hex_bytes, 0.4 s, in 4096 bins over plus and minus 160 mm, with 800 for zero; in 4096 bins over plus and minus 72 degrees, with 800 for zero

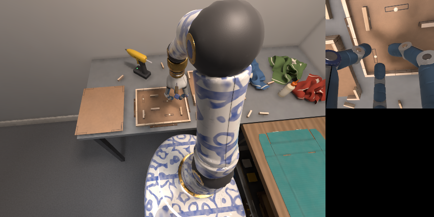R 65 600 415, 5 100 -3, -84 6 53, 28, tips 0 -22 147, 19 11 147, -19 11 146. Base. Head -6 60. Camera 702, 0 87 50, 100 0 0

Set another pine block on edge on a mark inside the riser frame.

4A433F8447E481CA85CC6800800800800800800800800800800800800800800
